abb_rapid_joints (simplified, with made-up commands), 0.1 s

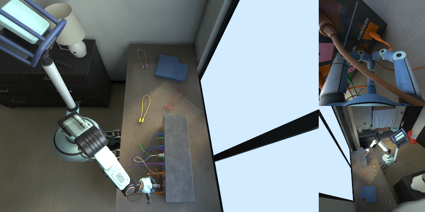R joints 55 36 108 96 33 53, 398 -434 81, 63 -14 -77, -75 16 -64, 1, tips 0 -7 129, 9 3 133, -9 3 133. Torso joints 217. Base. Camera 369 -411 1208, 13 43 -89, 98 -20 5
MoveAbsJ [55.3,36.4,107.5,95.9,33.0,52.9], v10, fine, tool0;
g_MoveTo 1.0;
Set_thumb [0.0,-7.3,129.3];
Set_index [8.6,2.6,133.5];
Set_middle [-8.8,2.8,133.2];
Set_torso [217.4];
Set_base [0.0,0.0,0.0];

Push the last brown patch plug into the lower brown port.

MoveAbsJ [54.6,37.0,107.7,97.9,32.6,51.3], v80, fine, tool0;
g_MoveTo 0.0;
Set_thumb [0.0,-2.7,127.1];
Set_index [-6.2,-3.3,122.0];
Set_middle [6.1,-3.2,121.3];
Set_base [-0.1,0.0,0.0];
